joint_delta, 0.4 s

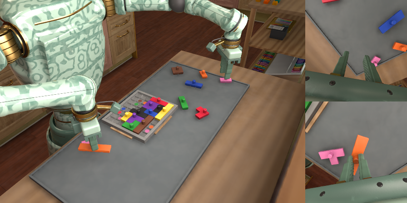R joints 112 54 -109 121 -118 93 -21, 440 -234 882, 0 0 -100, 85 -52 0, 13. L joints 103 37 -92 61 127 -109 -75, 634 311 916, -1 0 -100, -71 70 1, 34. Torso joints 247. Base. Camera 929 -578 1491, -47 63 -62, 82 57 -3

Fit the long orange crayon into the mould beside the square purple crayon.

R501343518492530487461497 L499500500500500500500500 B500500500
